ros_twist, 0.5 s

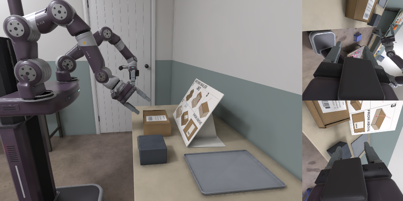R 503 -187 202, 76 -6 -65, 65 -5 76, 70. L 472 242 222, -1 -75 -67, 0 -67 75, 70. Base. Camera 447 -948 459, 12 95 -29, 99 -13 0

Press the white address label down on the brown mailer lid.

finished: true
